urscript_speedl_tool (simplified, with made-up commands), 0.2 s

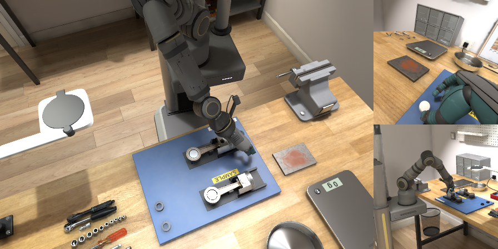R 179 719 343, 41 88 23, 49 0 -87, 20, tips 13 16 105, 13 62 105, 5 37 63. Base. Camera 766, -2 86 51, 100 3 0

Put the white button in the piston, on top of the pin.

speedl(in_tool([-0.007, 0.000, 0.042, 0.00, 0.00, 0.00]), a=5)
rq_move(190)
set_thumb([0.000, 0.000, 0.000])
set_index([0.000, 0.000, 0.000])
set_middle([0.000, 0.000, 0.000])
set_base([0.000, 0.000, 0.00])
